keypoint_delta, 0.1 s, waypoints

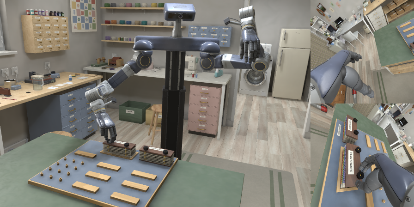R -218 567 1240, 0 100 0, 65 1 -76, 30, tips 15 24 124, 24 69 125, 6 70 125, -10 40 66, -22 40 59. L 433 150 1288, 0 100 0, 7 0 100, 96, tips 15 12 123, 21 -106 124, 4 -106 125, -13 -107 122, -28 -104 102. Base. Camera 1482, 1 29 96, 100 -3 0

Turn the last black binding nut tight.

R499500499484500483519499516t500500500i500499500m500499500r500501500l501499501 L501500500 B500500500
